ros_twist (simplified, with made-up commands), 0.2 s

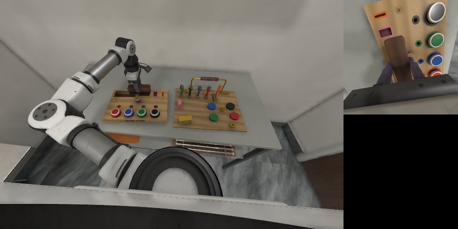R 735 232 129, 0 -1 -100, -100 -5 0, 43. Base. Head 4 56. Camera 241 5 596, 56 4 -83, 7 -100 0

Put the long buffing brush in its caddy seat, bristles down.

twist: {linear: {x: 0.049, y: 0.229, z: -0.009}, angular: {x: 0.01, y: 0.01, z: 0.02}}
gripper: {position: 0.038}
cmd_vel: {linear: {x: 0.000, y: 0.000}, angular: {z: 0.00}}
head: {pan: 0.00, tilt: 0.00}
